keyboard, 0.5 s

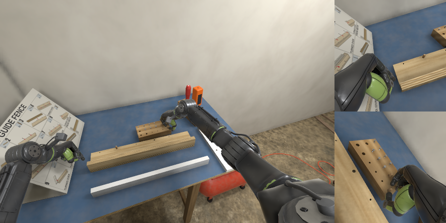R 5 613 614, 0 100 0, -71 0 70, 8, tips 18 31 106, 17 64 108, 6 44 74, -10 41 66, -21 39 60. L -365 578 394, 44 90 3, 34 -13 -93, 0, tips 21 -44 80, 17 -47 124, 6 -44 75, -10 -40 66, -22 -38 59. Base. Camera 1447, 0 63 78, 100 0 0

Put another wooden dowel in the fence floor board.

R> x8 thumb 0 5 0 index 2 -11 1
